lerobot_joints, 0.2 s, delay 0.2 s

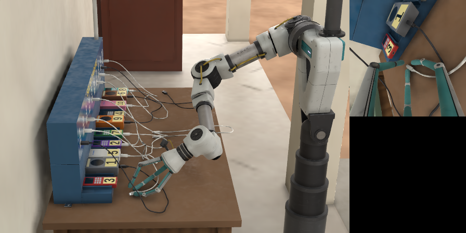R joints 68 7 -113 88 9 -75 -71, 667 137 21, 80 4 -60, -60 -3 -80, 23, tips 0 -18 199, 16 9 199, -16 9 199. Torso joints 382. Base. Camera 664 1859 1052, -7 -91 -40, -100 8 0
{"j1.pos": 67.9, "j2.pos": 6.7, "j3.pos": -112.8, "j4.pos": 88.1, "j5.pos": 9.3, "j6.pos": -74.5, "j7.pos": -70.9, "grip.pos": 13, "thumb_x.pos": 0.0, "thumb_y.pos": -17.9, "thumb_z.pos": 199.5, "index_x.pos": 15.6, "index_y.pos": 9.0, "index_z.pos": 199.2, "middle_x.pos": -15.6, "middle_y.pos": 8.5, "middle_z.pos": 199.0, "t1.pos": 381.7, "forward.pos": 0.0, "left.pos": 0.0, "turn_left.pos": 0.0}

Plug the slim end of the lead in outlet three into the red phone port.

{"j1.pos": 69.0, "j2.pos": 7.3, "j3.pos": -111.9, "j4.pos": 91.2, "j5.pos": 10.2, "j6.pos": -76.8, "j7.pos": -71.5, "grip.pos": 14, "thumb_x.pos": 0.0, "thumb_y.pos": -18.7, "thumb_z.pos": 199.4, "index_x.pos": 16.2, "index_y.pos": 9.3, "index_z.pos": 199.2, "middle_x.pos": -16.1, "middle_y.pos": 9.1, "middle_z.pos": 199.1, "t1.pos": 381.7, "forward.pos": 0.0, "left.pos": 0.0, "turn_left.pos": 0.0}
